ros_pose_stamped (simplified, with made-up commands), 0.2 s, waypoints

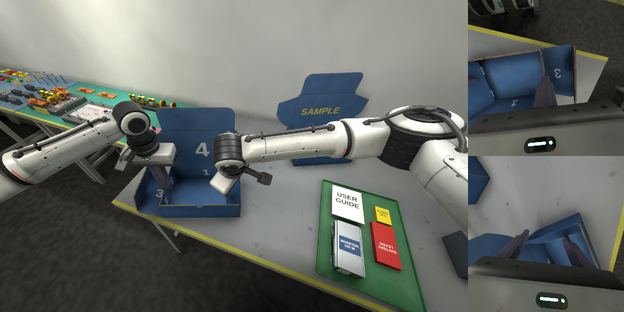R 479 -9 80, 37 -7 -93, -74 58 -33, 90. L 472 223 82, 1 0 -100, 0 100 0, 0. Base. Head 0 47. Camera 148 -1 562, 68 0 -73, -1 -100 0
right_pose: {position: {x: 0.4789, y: -0.0090, z: 0.0799}, orientation: {x: -0.441, y: 0.877, z: -0.114, w: 0.151}}
right_gripper: {position: 0.0897}
left_pose: {position: {x: 0.4717, y: 0.2229, z: 0.0817}, orientation: {x: -0.002, y: 1.000, z: 0.000, w: 0.004}}
left_gripper: {position: 0.0000}
base: {forward: 0.0000, left: 0.0000, turn_left: 0.000}
head: {pan: -0.005, tilt: 0.820}

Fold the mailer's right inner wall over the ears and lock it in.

right_pose: {position: {x: 0.4792, y: -0.0125, z: 0.0826}, orientation: {x: -0.490, y: 0.841, z: -0.164, w: 0.158}}
right_gripper: {position: 0.0895}
left_pose: {position: {x: 0.4710, y: 0.2234, z: 0.0745}, orientation: {x: -0.002, y: 1.000, z: 0.000, w: 0.001}}
base: {forward: 0.0000, left: -0.0001, turn_left: 0.000}
